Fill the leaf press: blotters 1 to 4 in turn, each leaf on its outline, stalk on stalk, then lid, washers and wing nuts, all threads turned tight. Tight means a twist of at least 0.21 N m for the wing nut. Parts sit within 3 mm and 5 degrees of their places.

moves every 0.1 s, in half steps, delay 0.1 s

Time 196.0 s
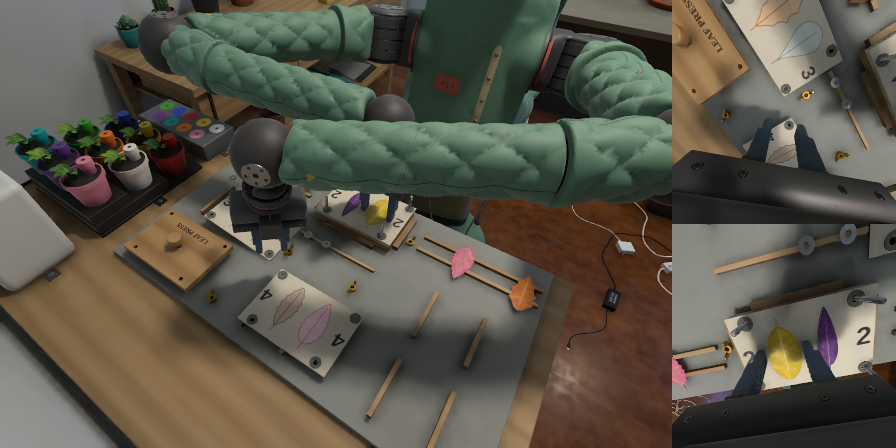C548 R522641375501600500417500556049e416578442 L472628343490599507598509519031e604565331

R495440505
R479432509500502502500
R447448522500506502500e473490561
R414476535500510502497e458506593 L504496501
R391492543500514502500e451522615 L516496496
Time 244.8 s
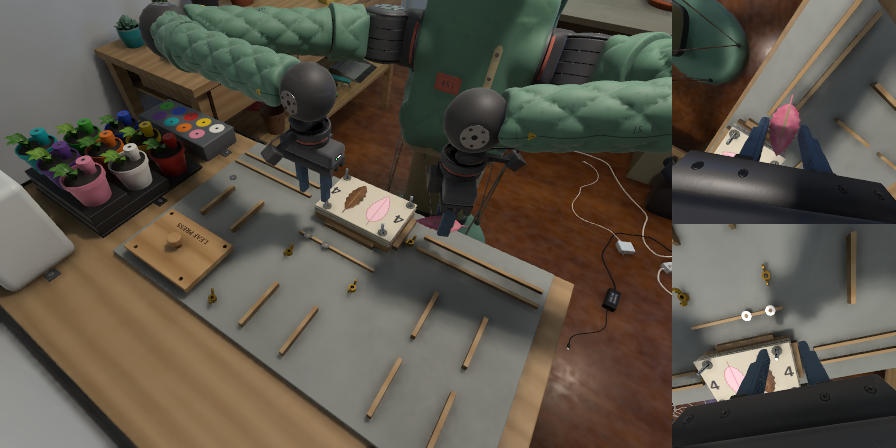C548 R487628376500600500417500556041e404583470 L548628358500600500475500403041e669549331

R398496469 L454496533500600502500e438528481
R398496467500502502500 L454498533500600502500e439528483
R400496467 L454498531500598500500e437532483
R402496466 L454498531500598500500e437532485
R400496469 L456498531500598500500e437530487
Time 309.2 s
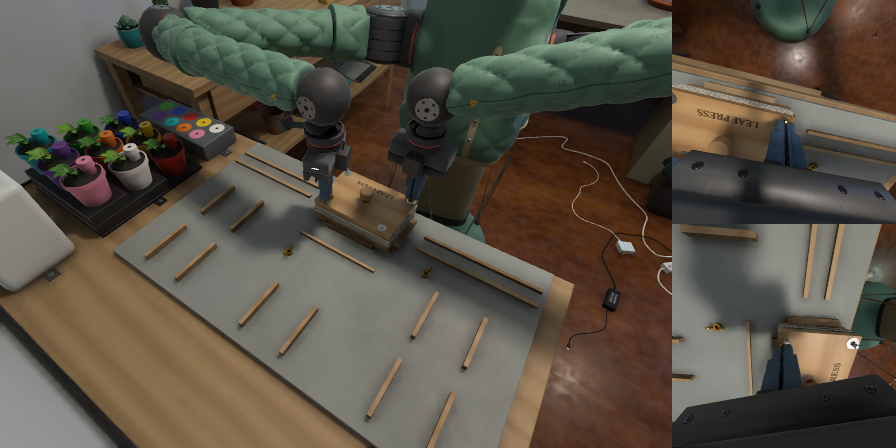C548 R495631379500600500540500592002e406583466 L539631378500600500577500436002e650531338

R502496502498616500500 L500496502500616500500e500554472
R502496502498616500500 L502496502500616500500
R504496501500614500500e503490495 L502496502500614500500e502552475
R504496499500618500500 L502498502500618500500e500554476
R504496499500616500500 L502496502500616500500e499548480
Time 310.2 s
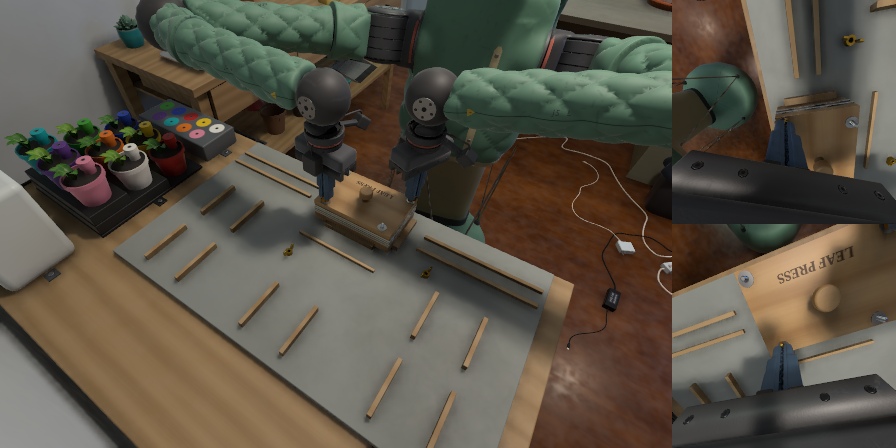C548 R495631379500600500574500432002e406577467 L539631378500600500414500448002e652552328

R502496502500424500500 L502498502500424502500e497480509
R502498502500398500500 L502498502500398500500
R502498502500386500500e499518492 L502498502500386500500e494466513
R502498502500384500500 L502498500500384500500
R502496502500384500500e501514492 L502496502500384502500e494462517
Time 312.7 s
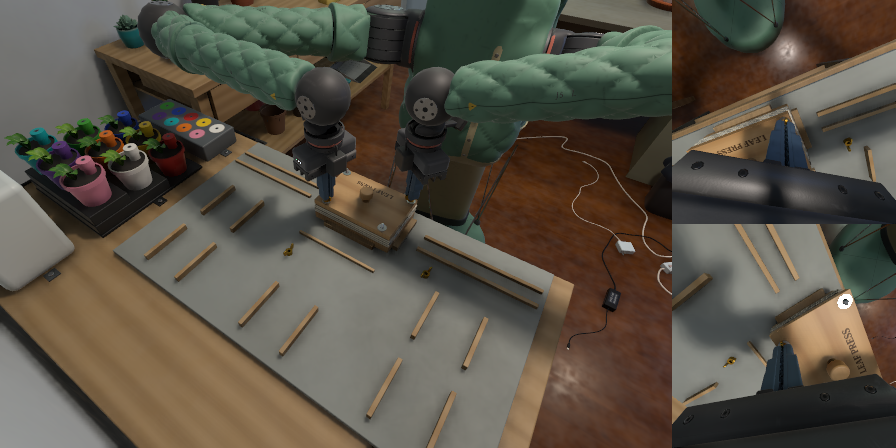C548 R495631379500600500590500543002e406581466 L539631378500600500515500401002e651542332

R500498502500618500500e502490498 L502498502500618500500e501550478
R500498502500618500500 L502498502500616500500
R502498502500614500500 L502498502500612500500e499544482
R502498502500594502500 L502498502500594500500
R502498502500568502500e503492493 L502498502500568500500
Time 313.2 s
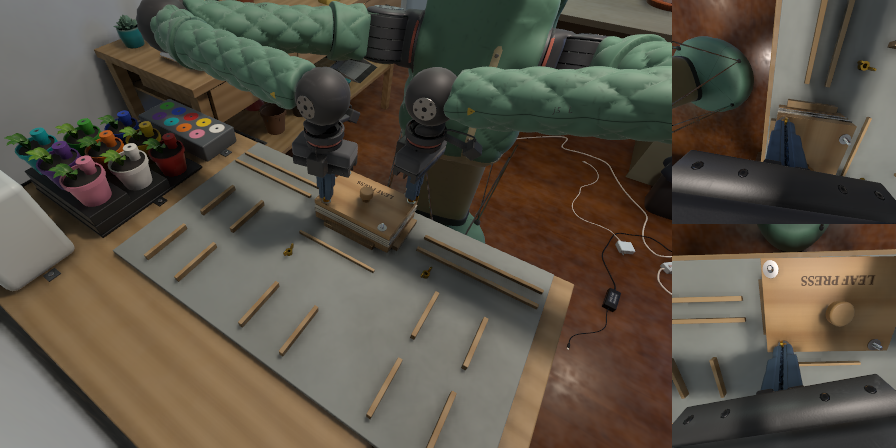C548 R495631379500600500588500452002e406578467 L539631378500600500430500429002e652551328

R502498500500536500500 L502498502500536500500
R502498500500514500500
hold
hold
R502498502500476500534 L502498502500478500534
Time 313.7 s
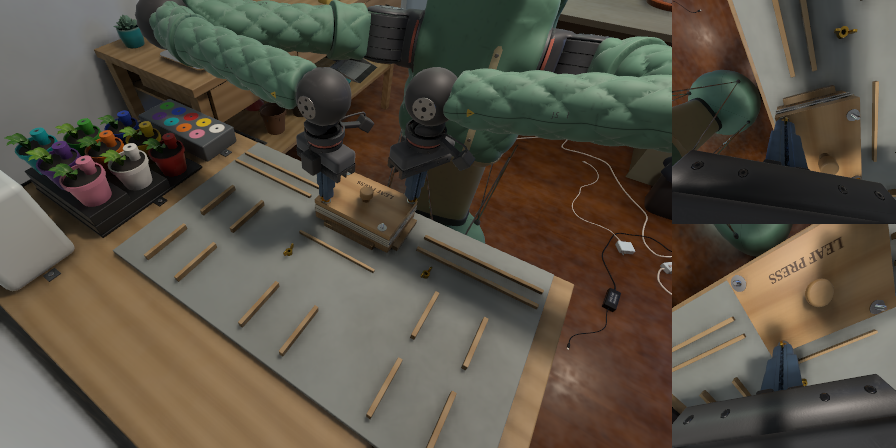C548 R495631379500600500568501427002e406577467 L539631378500600500411500454002e652554327

R502498502500448500500 L502498502500450500500e499486504
R502498502500418500500 L502498502500420500500
R502498502500396500500e499514494 L502498502500398500500e498470510
R502496502500384500500 L502496502500384502500
R504496499500384500500 L504496501498382500500e496462515
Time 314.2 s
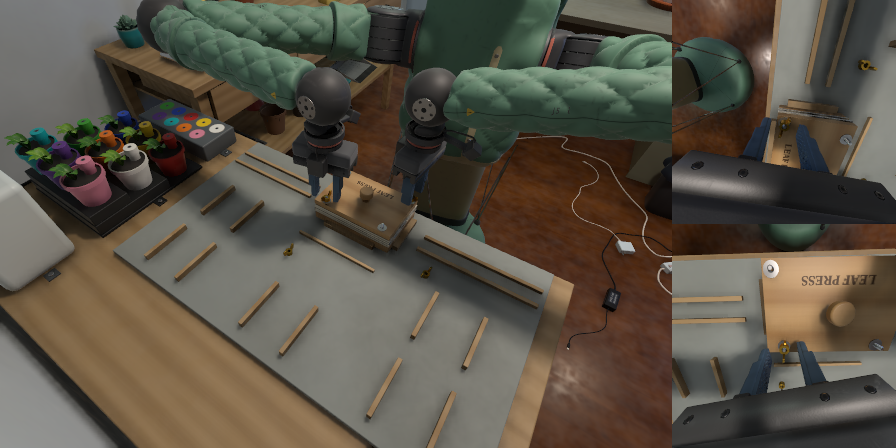C548 R495631379500600500596500471036e406579467 L539631378500600500445500417036e651548329

R504498499500386500500 L504498501500384500500e493462517
R502498502500386500500 L502498502500386500500
R502498502500384500500e499514494 L500496500500384500500e491464518
R502496502500384500500 L500496500500384500500e489460520
R502496502500384502500 L502496502500384500500e489458522
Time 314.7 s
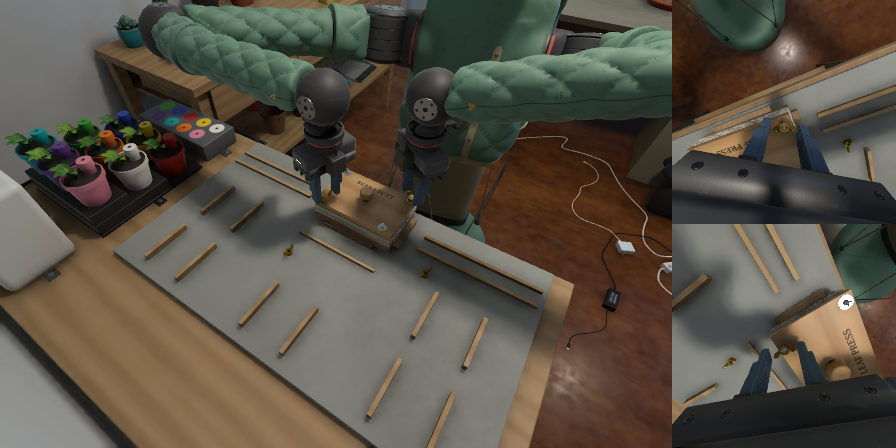C548 R495631379500600500573500568036e406582466 L539631378500600500545500411036e650537335

R502496502500382502500 L504498501500382502500e488456526
R502498500500382500500 L502498502500382502500
R502496500500386500464 L502496500500388500464e484456529
R502498500500406500500 L502498502500406500500
R504498501500436500500e501506494 L502496502500436500500
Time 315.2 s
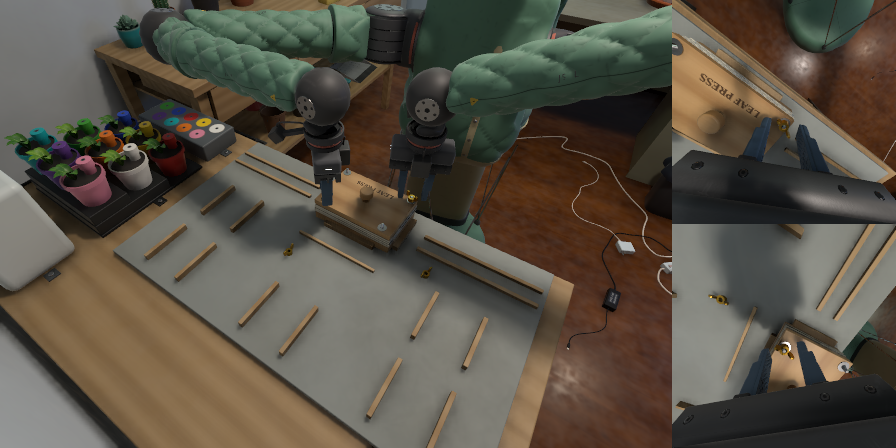C548 R495631379500600500479500598036e405585466 L539631378500600500600500492036e648524342

R504498501500486500500 L502498502500486500500
R502496502498534500500 L504498499500534500500
R502496500500576500500 L502498500500576500500e505546469
R502496500500602500500 L502498502500602500500
R502496500500616500500e502490498 L502498502500616500500e506562461
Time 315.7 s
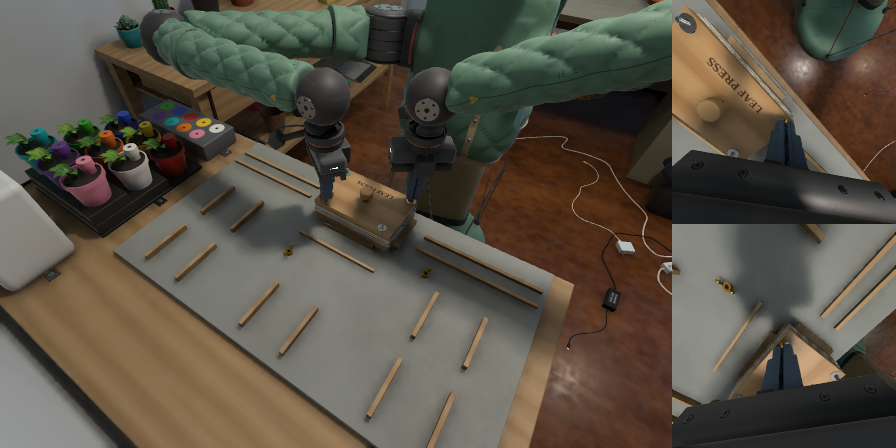C548 R495631379500600500479500598002e405585466 L539631378500600500600500493002e648524342

R502496502500616500500 L502498502500616502500e507558465
R502496502500618500500 L502498502500618502500
R502496502500616500500 L502498502500616500500e503560469
R502496502500616500500e504488497 L502498502500618500500
R502496502500616500500 L500498502500616500500
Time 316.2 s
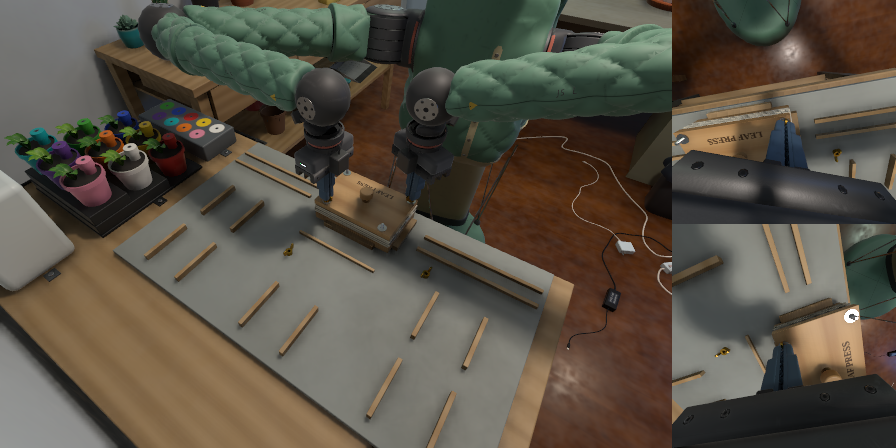C548 R495631379500600500573500568002e406582466 L539631378500600500545500411002e651537334

R502496502500616502500 L500498502500614500500e500554474
R502496502500618500500 L502496502500616500500e499550478
R502496502500616500500 L502498502500616500500e499546480
R502496502500612500500 L502498502500612500500
R502496502500590500500 L502496502500592500500e498538486
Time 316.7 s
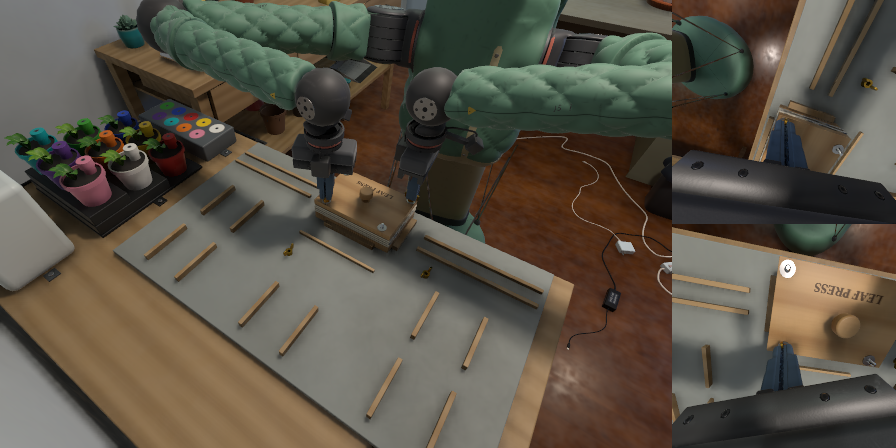C548 R495631379500600500595500470002e406578467 L539631378500600500445500417002e652549329

R502496500500562500534 L502496502500564500534
R502496500500516500500 L502496502500516500500
R502496502500466502500e501506492 L502496502500466500500
R502496502500424502500 L502498502500422500500e495480507
R504496501500396500500 L502498502500396500500e496470511
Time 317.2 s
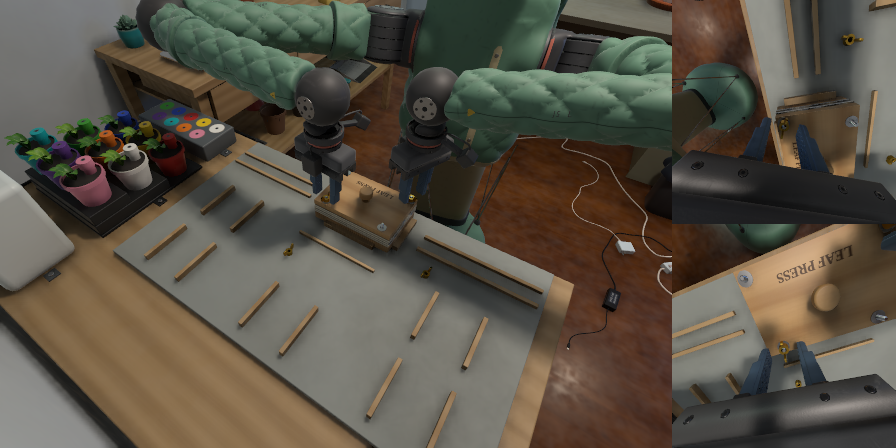C548 R495631379500600500579500439036e406578467 L539631378500600500419500441036e652552328

R502498502500386500500 L502498502502386500500e498468512
R502498502500386500500 L502496502500386500500
R502496500500384500500e501514492 L502498502500384500500e492464515
R502498500500384500500 L502498502500384500500
R504498501500382502500e501512492 L502496500500382500500e493460519
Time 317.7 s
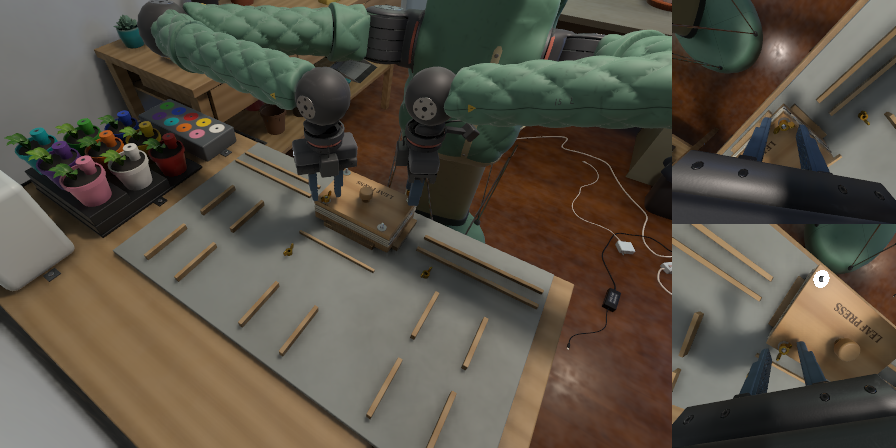C548 R495631379500600500595500532036e406581467 L539631378500600500504500400036e651542332

R504498501500384502500 L502498500500386500500
R502494500500386500500 L502496502500386500500e489458522
R502496500500386500500 L502496502500384502500
R502498502500382500500e499514494 L502496502500382500500e486452528
R502498502500388502464 L504498501500390500464
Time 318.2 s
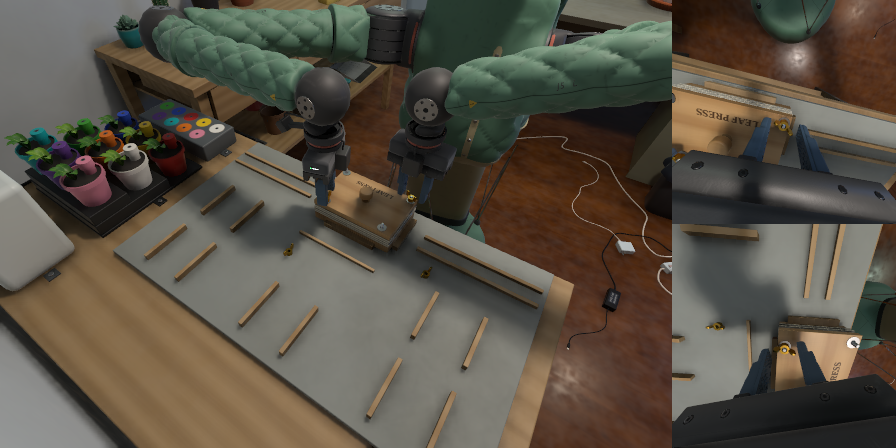C548 R495631378500600500520500598036e405584466 L539631378500600500589500454036e649530339

R502496502500408500500 L502496502500408500500e484462525
R502498502500436500500 L502498500500436500500
R502498500500484500500 L502498500500484500500
R502498500500534500500 L502498500500534500500
R504496499500578500500e502492498 L502498502500578502500e505546469
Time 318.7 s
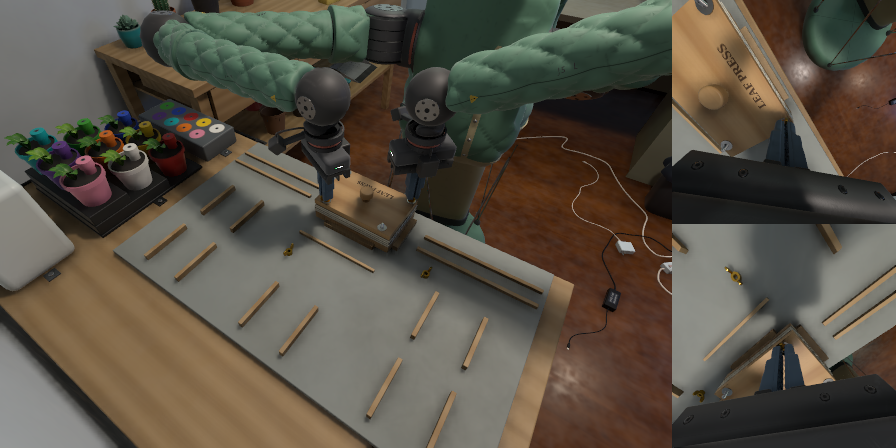C548 R495631379500600500456500590002e405586465 L539631378500600500598500517002e647521344

R504496499498604500500 L502498502500604502500
R504496501498614500500e502490500 L502498502500614500500e506560463
R502496502500616500500 L502498502500616500500
R502496502500616500500e502490498 L500498502500616500500e503558467
R502496502500616500500 L500498502500616502500
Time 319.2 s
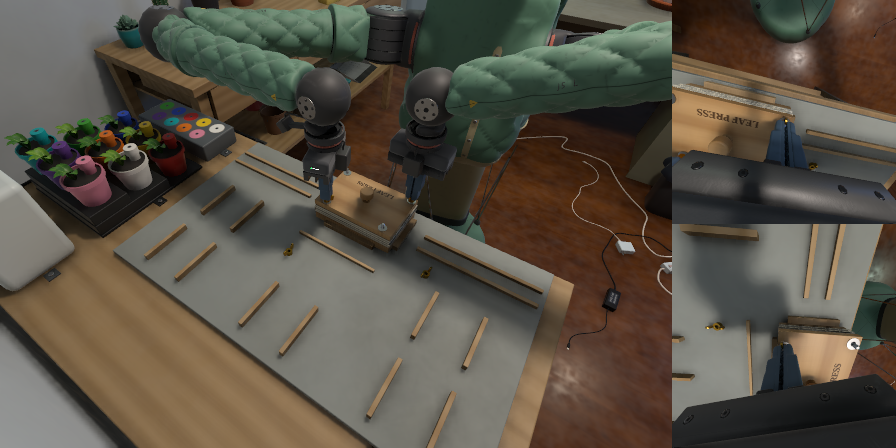C548 R495631379500600500540500592002e406583466 L539631378500600500577500436002e650533337

R502496502500616500500 L500498502500616502500e502554471
R502496502500616500500 L502498502500616500500
R502496502500618500500e502488498 L502498502500616500500e501550478
R502496502500618500500 L502498502500618500500
R502496500500616500500 L502498502500616500500e499550480
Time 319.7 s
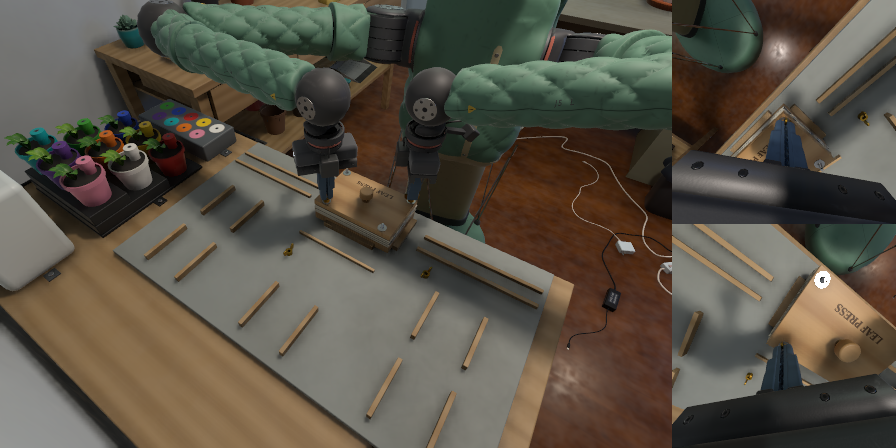C548 R495631379500600500599500512002e406580467 L539631378500600500484500401002e651545331

R502496500500610502500 L502498502500612500500
R502496502500592502500e503490495 L502498502500592500500e500536484
R502496502500570500500 L502498502500570500500
R502496502500538500500 L502498502500538500500
R502496502500514500500
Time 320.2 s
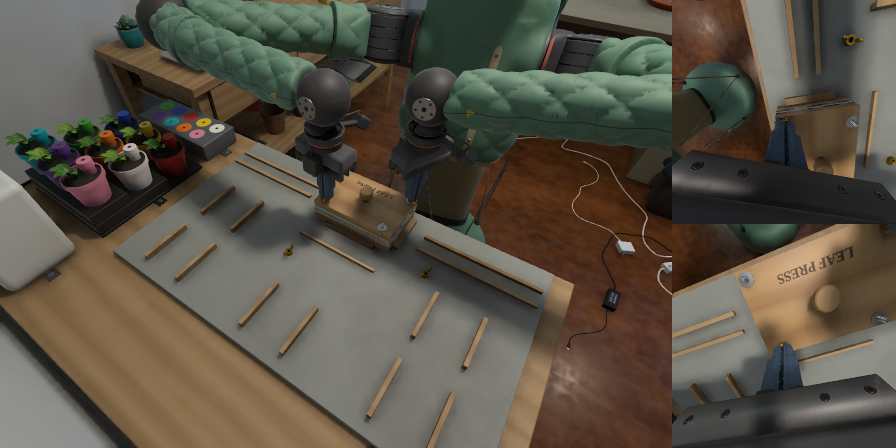C548 R495631379500600500573500432002e406577467 L539631378500600500414500449002e652554327

hold
hold
R502496502500476502534 L504498501500476500534
R502496502500450502500 L504498501500450500500e499490504
R502496502500420500500e501508494 L504498501500420500500
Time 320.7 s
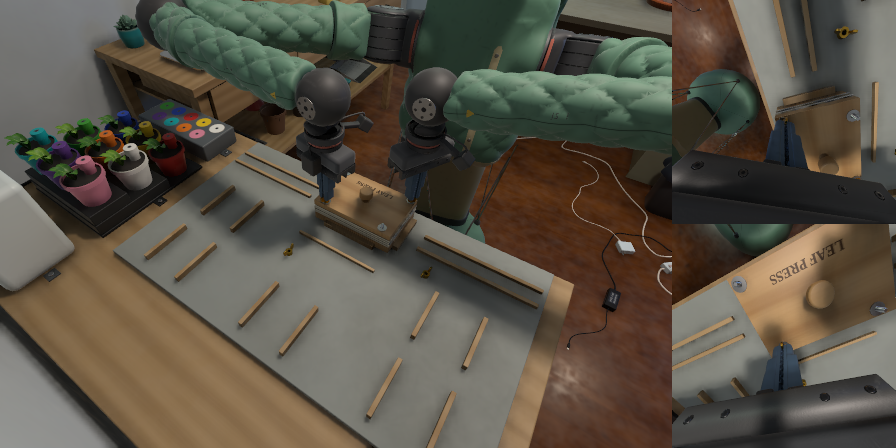C548 R495631379500600500573500431002e406577467 L539631378500600500414500450002e652554327

R502498502500398500500 L502496502500398500500
R502496500500388500500 L502496502500386500500e498468510
R502498500500384500500 L502496500500384500500e494462515
R502496500500384500500 L502498500500384500500
R502498502500384502500e501516492 L502498502500384500500e493464517
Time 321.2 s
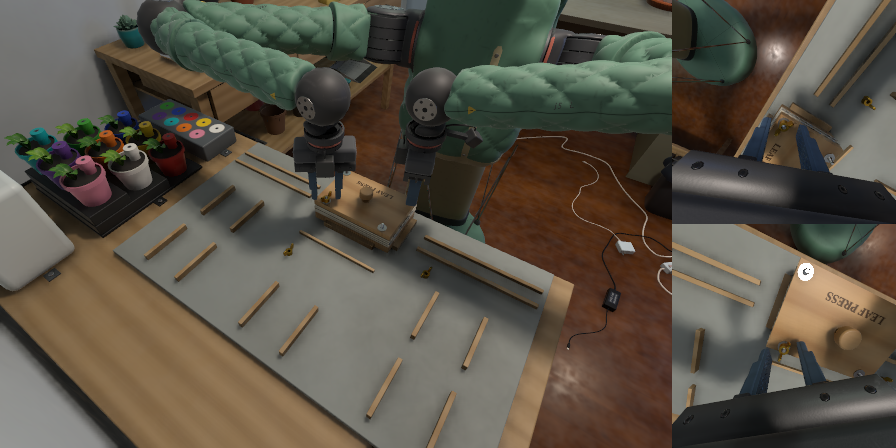C548 R495631378500600500599500512036e406580467 L539631378500600500484500401036e651545331

R502498502500382502500 L502498502500382502500
R502496502500384500500e501514494 L502496502500384500500e491458520
R502496502500386500500 L502496502500386500500
R502498502500384500500 L500496502500386500500e486456524
R502498502500384500500e503514491 L502498502500386500500
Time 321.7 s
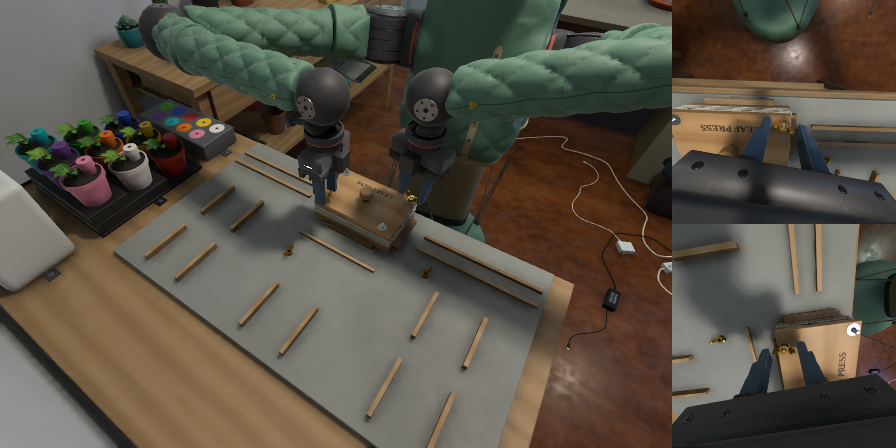C548 R495631379500600500539500592036e406583466 L539631378500600500577500437036e650533337

R502496500500388500464 L502496500500388500464
R504496499500408502500 L504496501500406500500e487464522
R504498501500436500500 L502498502500436500500
R504498501498486500500 L502498502500486500500
R502498502498534500500 L502498500500534502500
